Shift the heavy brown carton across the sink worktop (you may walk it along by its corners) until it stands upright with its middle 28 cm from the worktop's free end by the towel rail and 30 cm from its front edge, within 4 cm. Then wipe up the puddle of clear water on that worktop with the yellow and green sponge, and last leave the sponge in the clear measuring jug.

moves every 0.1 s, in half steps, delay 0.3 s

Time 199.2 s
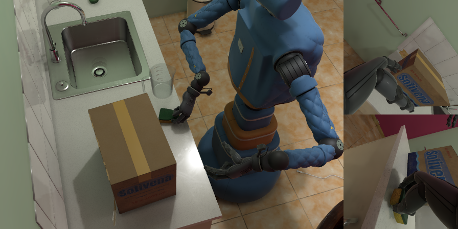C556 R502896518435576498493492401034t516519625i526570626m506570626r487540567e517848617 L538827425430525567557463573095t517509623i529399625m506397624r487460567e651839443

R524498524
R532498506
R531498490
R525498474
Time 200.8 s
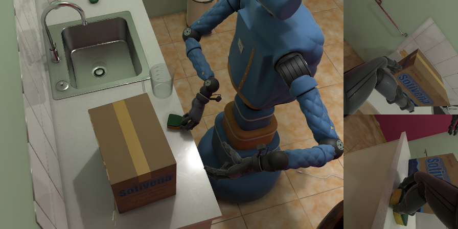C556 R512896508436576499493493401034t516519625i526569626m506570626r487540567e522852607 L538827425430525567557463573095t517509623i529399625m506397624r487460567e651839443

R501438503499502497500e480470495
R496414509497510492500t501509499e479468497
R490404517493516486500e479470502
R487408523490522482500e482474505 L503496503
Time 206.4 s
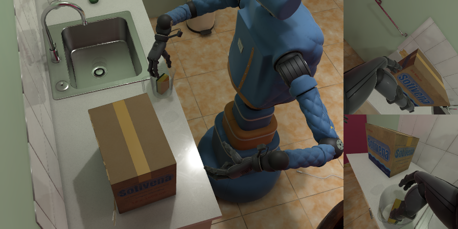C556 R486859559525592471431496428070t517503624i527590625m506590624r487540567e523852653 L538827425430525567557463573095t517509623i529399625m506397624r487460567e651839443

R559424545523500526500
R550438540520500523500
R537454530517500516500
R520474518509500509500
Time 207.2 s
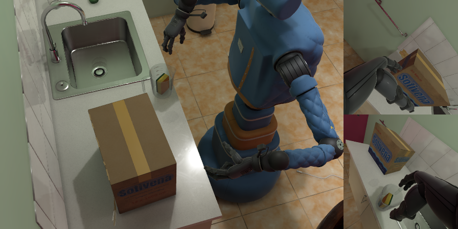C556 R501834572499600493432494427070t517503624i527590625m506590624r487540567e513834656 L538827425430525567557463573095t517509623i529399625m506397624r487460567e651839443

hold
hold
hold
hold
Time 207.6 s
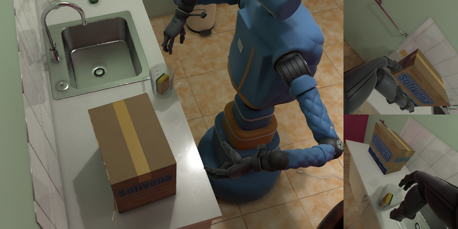C556 R501834572499600493432494427070t517503624i527590625m506590624r487540567e513834656 L538827425430525567557463573095t517509623i529399625m506397624r487460567e651839443

hold
hold
hold
hold
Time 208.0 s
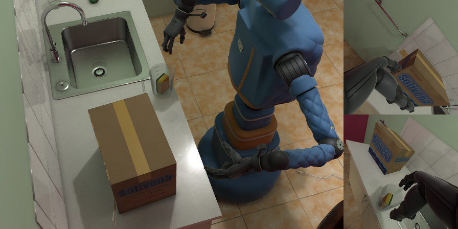C556 R501834572499600493432494427070t517503624i527590625m506590624r487540567e513834656 L538827425430525567557463573095t517509623i529399625m506397624r487460567e651839443

hold
hold
hold
hold
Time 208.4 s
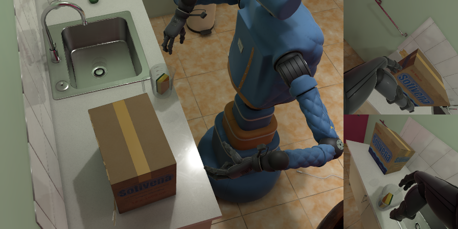C556 R501834572499600493432494427070t517503624i527590625m506590624r487540567e513834656 L538827425430525567557463573095t517509623i529399625m506397624r487460567e651839443

hold
hold
hold
hold
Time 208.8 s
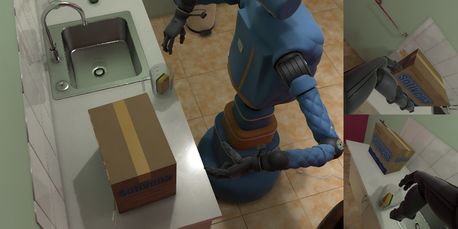C556 R501834572499600493432494427070t517503624i527590625m506590624r487540567e513834656 L538827425430525567557463573095t517509623i529399625m506397624r487460567e651839443

done
